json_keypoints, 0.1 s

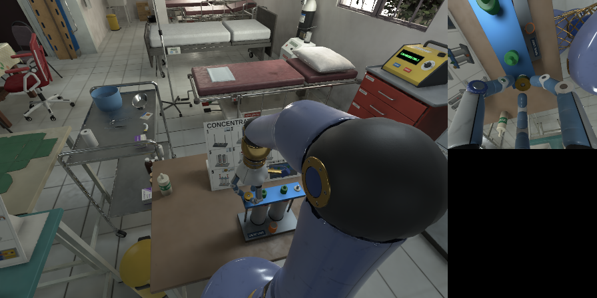R 374 -33 204, 0 0 -100, -64 76 0, 32, tips 0 -24 146, 20 12 146, -21 12 146. Base. Camera 21 132 761, 71 -16 -69, -23 -97 0
{"arm": {"points": [374.2, -32.5, 324.4, 390.9, -52.5, 204.4, 357.5, -12.9, 204.4], "thumb": [0.0, -24.0, 145.9], "index": [19.7, 12.4, 145.9], "middle": [-21.1, 12.2, 145.8]}, "base": [0.0, 0.0, 0.000]}

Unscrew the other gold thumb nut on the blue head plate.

{"arm": {"points": [374.7, -32.9, 335.0, 378.8, -60.0, 214.9, 369.4, -5.5, 215.0], "thumb": [0.0, -25.1, 145.9], "index": [21.6, 13.0, 146.2], "middle": [-21.7, 12.4, 145.9]}, "base": [0.2, 0.0, 0.000]}
